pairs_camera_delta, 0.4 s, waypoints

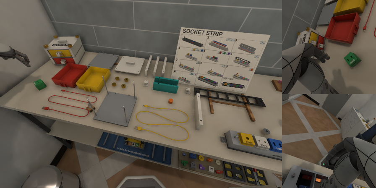R 608 188 370, -1 66 75, -47 66 -59, 52, tips 13 17 134, 25 85 135, 6 85 135, -11 43 71. L -652 -135 602, -34 57 75, -65 44 -62, 104, tips 9 10 133, 26 -112 135, 7 -113 135, -11 -43 71. Base. Camera 1358, 0 -66 -75

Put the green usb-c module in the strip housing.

R: position x=+0 y=-1 z=-2 grip=+1 thumb thumb_x=+0 thumb_y=+0 thumb_z=+0 index index_x=+0 index_y=+0 index_z=+0 middle middle_x=+1 middle_y=+0 middle_z=+0 ring ring_x=+0 ring_y=+0 ring_z=-1 | L: position x=+60 y=+2 z=+6 rotation rx=-4.3 ry=+15.5 rz=-11.8 thumb thumb_x=+0 thumb_y=+0 thumb_z=+0 middle middle_x=+0 middle_y=+0 middle_z=+0 ring ring_x=+0 ring_y=+0 ring_z=+0 | base forward=+0 left=+0 turn_left=+0.0
